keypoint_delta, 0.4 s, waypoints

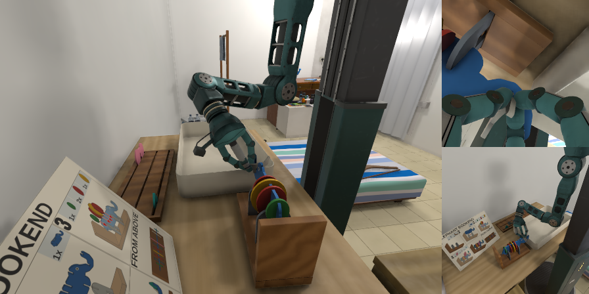R 65 278 476, 49 87 -2, -10 8 99, 2, tips 0 -12 152, 6 4 150, -7 4 150. Base. Camera 404, -1 42 91, 100 2 0

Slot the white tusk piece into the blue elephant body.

R501502498499500496499500505t500499500i501501501m498501500 B500500500
